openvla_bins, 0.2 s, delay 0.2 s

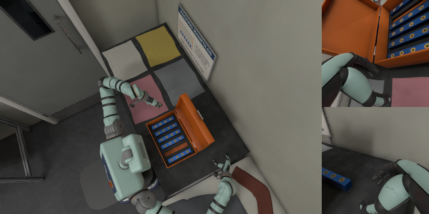R 345 307 1196, -40 -30 86, 78 -60 16, 44, tips 12 11 104, 18 67 105, 3 67 105. L -40 -15 1263, 14 17 98, -93 -31 18, 43, tips 12 -11 104, 18 -67 105, 4 -67 105. Base. Camera 1319, -7 -33 -94

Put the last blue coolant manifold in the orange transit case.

123 116 138 130 130 133 138 128 128 128 128 128 128 128 128 128 128 128 128 128 128 128 138 128 128 128 128 128 128 128 128 128 128 128 128
